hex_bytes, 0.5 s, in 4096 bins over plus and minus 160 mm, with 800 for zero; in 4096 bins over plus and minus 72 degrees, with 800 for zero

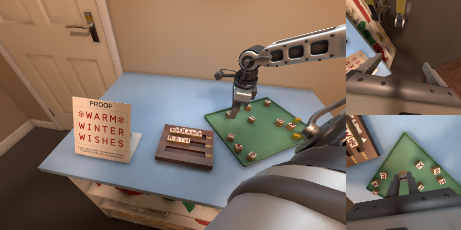R 230 391 436, 0 100 0, 28 0 96, 21. L -298 196 -5, 0 100 0, -79 0 -61, 110. Base. Head -37 43. Camera 473, 0 68 73, 100 0 0

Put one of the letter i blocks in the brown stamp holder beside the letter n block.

C033278187F88057A2E42800800800800800800000800800800800800
